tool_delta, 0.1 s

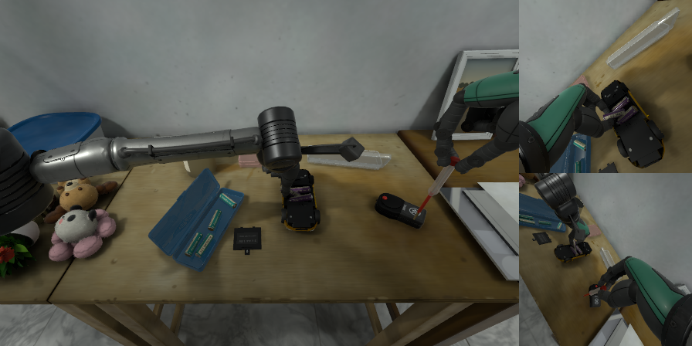R 257 194 237, 1 100 2, -46 -1 89, 3, tips 15 38 125, 24 56 126, 6 57 125, -10 43 56, -22 42 51. L 48 361 355, 0 100 0, -11 0 -99, 3, tips 15 -34 124, 16 -58 126, 6 -45 63, -10 -41 57, -22 -42 51. Base. Head 5 25. Camera 418, -2 67 75, 100 2 0

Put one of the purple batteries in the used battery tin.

R500500500500500500497t502508498i499493497m500498499r500500500l501499501 L498500496500500500497t501490497i502509497m500500500r499498499l500500500 B500500500 E499500
